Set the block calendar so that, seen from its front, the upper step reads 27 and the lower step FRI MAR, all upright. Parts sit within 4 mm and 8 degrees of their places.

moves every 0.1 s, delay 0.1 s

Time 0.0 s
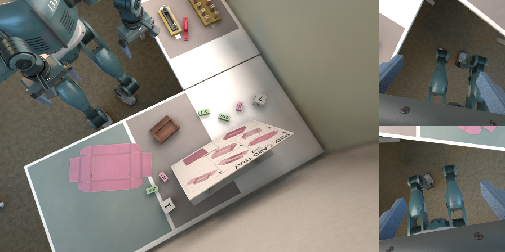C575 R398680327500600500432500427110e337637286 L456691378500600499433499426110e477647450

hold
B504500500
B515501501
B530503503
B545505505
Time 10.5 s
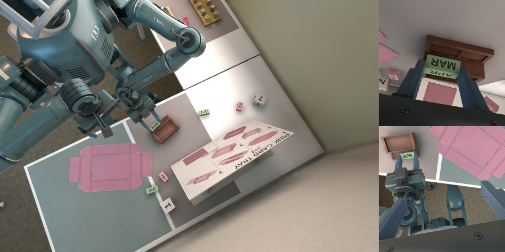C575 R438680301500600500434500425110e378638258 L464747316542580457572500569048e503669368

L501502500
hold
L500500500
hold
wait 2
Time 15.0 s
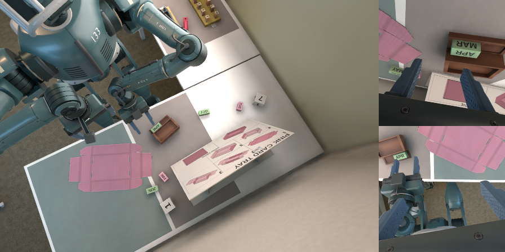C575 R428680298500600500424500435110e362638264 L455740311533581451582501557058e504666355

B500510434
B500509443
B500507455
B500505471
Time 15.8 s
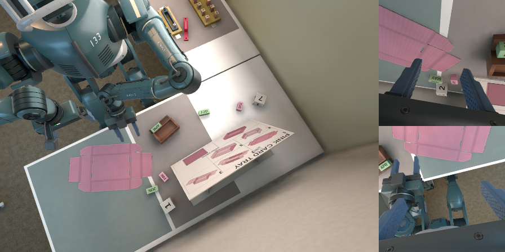C575 R412680296500600500410500456110e340638279 L441740302520581444593501536058e499666333

hold
L504500501500496501500
L508500503500491501500
L516500505500486501500
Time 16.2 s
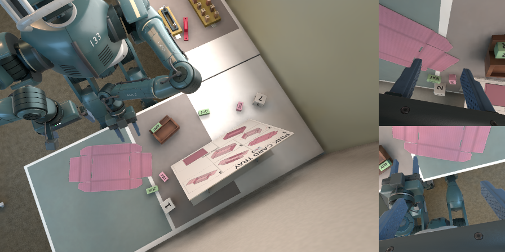C575 R412680296500600500410500456110e340638279 L442740302522581445592502539058e499666333

L524500507500482502500
L534500510500480503500
L540500512500480503500
L544500514500479502500
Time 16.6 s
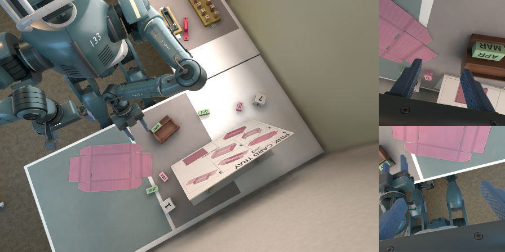C575 R412680296500600500410500456110e340638279 L453740305532582452579505561058e504667336

L545500514500480502500
L545500514500480502500
L546500514500479502500
L545500514500480502500
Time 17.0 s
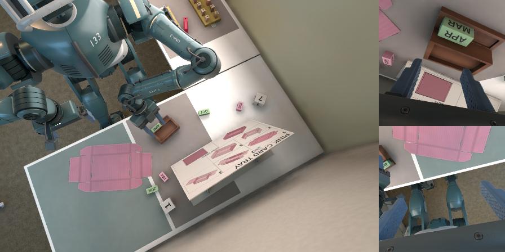C575 R412680296500600500410500456110e340638279 L471740311542583463558507581058e516668348

L546499514500480503500
L546499514500480503500e521495536
L546500514500479502500
L546500514501479502500
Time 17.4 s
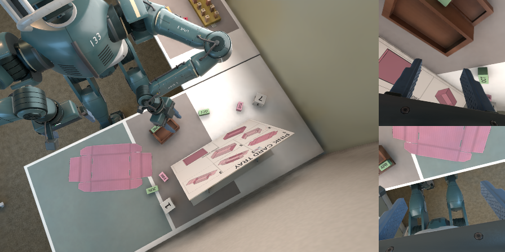C575 R412680296500600500410500456110e340638279 L491740316547585477531509595058e526667362

L545500514501480502500
L545499513500480502500
L545500514500480502500
L546500514500480503500
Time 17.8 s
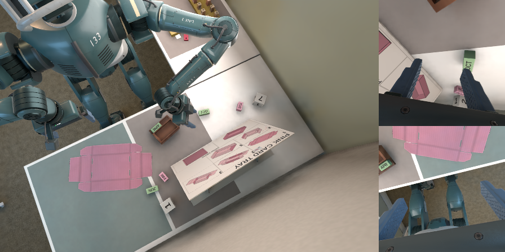C575 R412680296500600500410500456110e340638279 L510740322549587492502509600058e531667377

L546500514500480503500
L546499514500479502500e504499524
L545500514500480502500e502499519
L545500514500480502500e502501518
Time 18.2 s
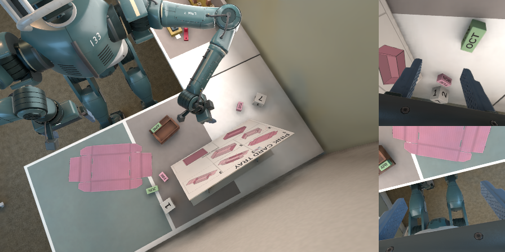C575 R412680296500600500410500456110e340638279 L529740328546589506473508596058e534668389

L545500514500480502500e501502513
L545499514500480502500
L545500514501480502500
L546499514501480502500
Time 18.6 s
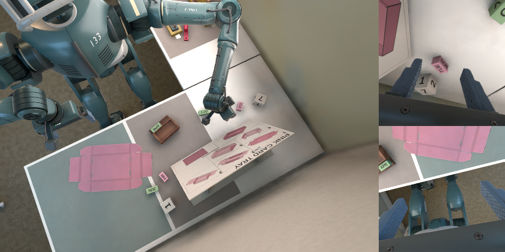C575 R412680296500600500410500456110e340638279 L548740333539590518446506584058e534668395

L546500514500480502500
L545500514500480502500
L544500513500480502500
L540499512500479502500e499501484
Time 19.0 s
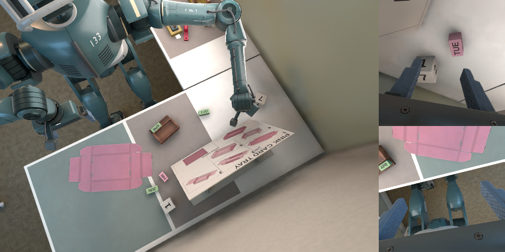C575 R412680296500600500410500456110e340638279 L567740339529591529424503565058e534670395

L535500511500480502500e498500482
L526502508500482501500
L518506507500484501500
L510507505500490501500
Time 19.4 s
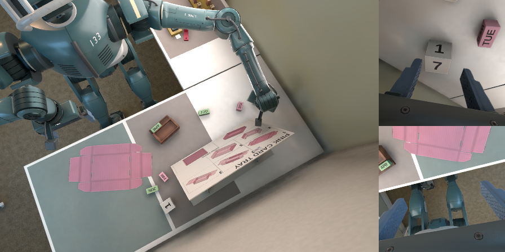C575 R412680296500600500410500456110e340638279 L580741343517592536409501542058e534671388

L505505503
L502503501
hold
hold
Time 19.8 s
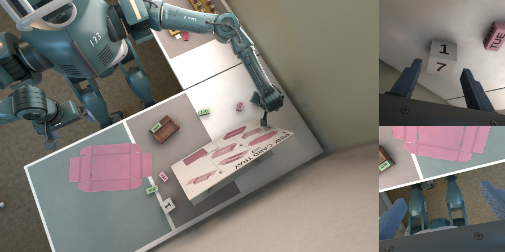C575 R412680296500600500410500456110e340638279 L582743344514592537407500536058e533673385

hold
L501508503
L502517505
L503525508
L503526507
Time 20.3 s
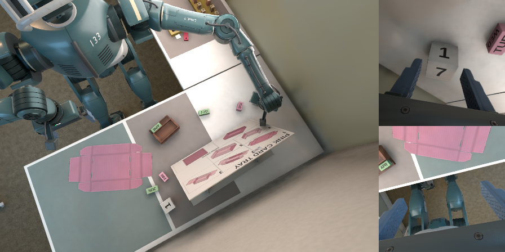C575 R412680296500600500410500456110e340638279 L582747346514592537407500536058e533674385

L502523507
L501517505
L501510503
hold
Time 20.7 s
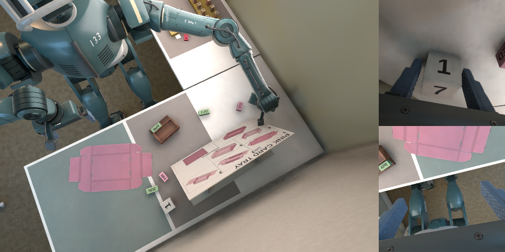C575 R412680296500600500410500456110e340638279 L583756348514592537407500536058e533678385

hold
L500499499500500500480
hold
L500500500
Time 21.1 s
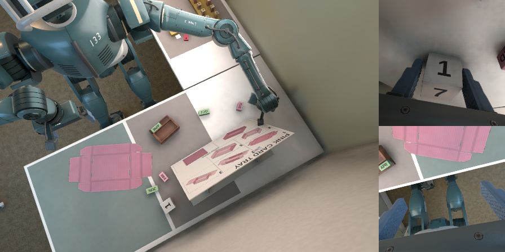C575 R412680296500600500410500456110e340638279 L583756348514592537407500536052e533679384

hold
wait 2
L500500500500499500493
L500499500500499500504
L500494500500500500500
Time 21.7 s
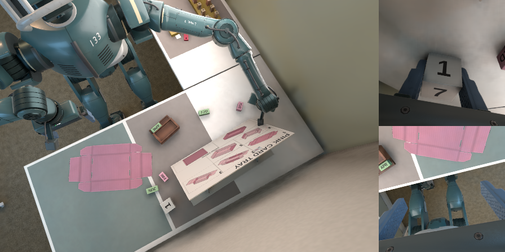C575 R412680296500600500410500456110e340638279 L583756348514592537407500536045e533679384

L500486500
L500473500
L500461500
Re500501500 L499454500e502479509
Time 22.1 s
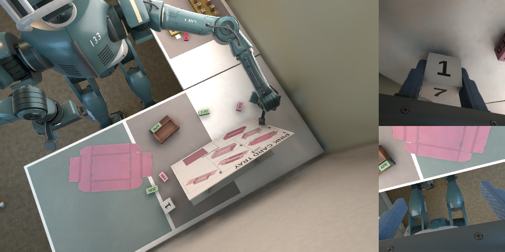C575 R412680296500600500410500456110e340638279 L583751348514592537407500536045e534676386

L499456500e501481507
L500467500e500486504
L500479500
L500491500
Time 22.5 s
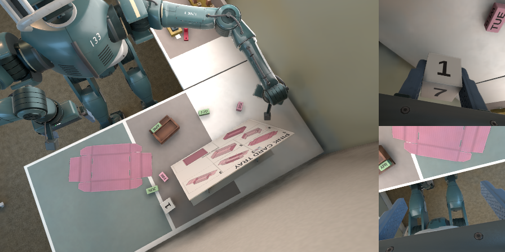C575 R412680296500600500410500456110e340638279 L583733348514592536407500536045e534669390

hold
L500500500
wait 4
L501500500
hold
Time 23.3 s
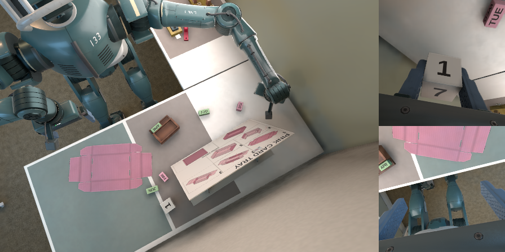C575 R412680296500600500410500456110e340638279 L583731348514592537407500536045e534668390

hold
hold
B500499503
B499496511
B498493522
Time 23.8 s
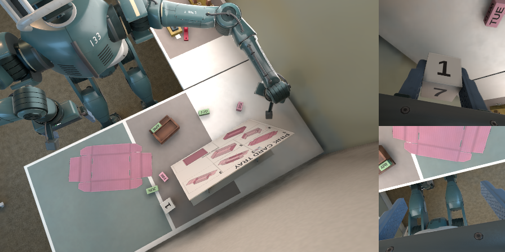C575 R412680296500600500411500455110e340638279 L583731349514592537406500535045e534668390

B497489534
B496485545
L500500500 B495480556
B495478565
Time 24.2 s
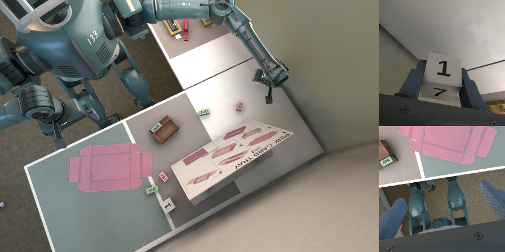C575 R416680297500600500416500446110e345638273 L581731367510592538403500525045e529668401

B495476571
B495474577
B494472580
B494472582
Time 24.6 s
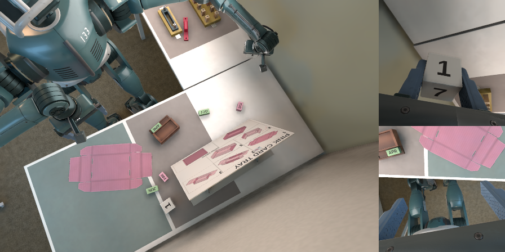C575 R424680299500600500429500430110e359638261 L571731402502592539400500505045e513668423

B494472583
B494473580
B494474576
B495476570
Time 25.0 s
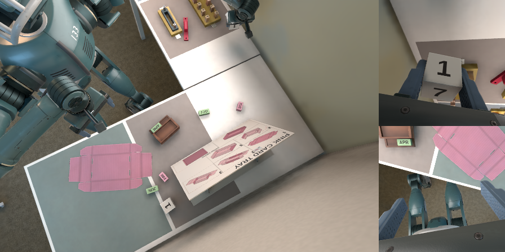C575 R432680303500600500447500415110e377638252 L550731438493592538402500481045e489668445

B495478565
B496481555
B496485545
B497489535
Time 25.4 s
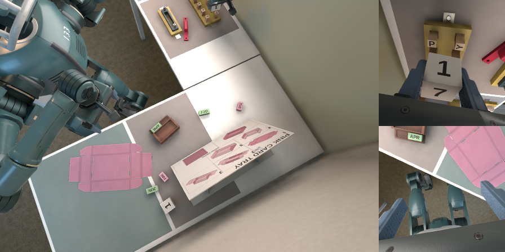C575 R437680307500600500463500407110e393638247 L530731461486592537407500464045e467668458

B498493523
B499496511
hold
hold
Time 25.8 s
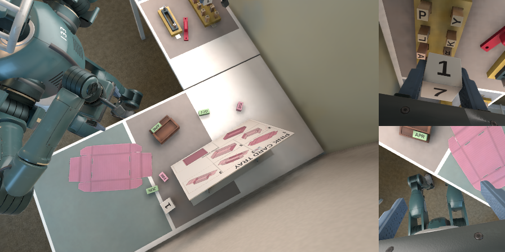C575 R438680309500600500469500405110e400638246 L522731468484592536409500459045e458668462

hold
hold
hold
L499500495498500498500
L497500489495499497500
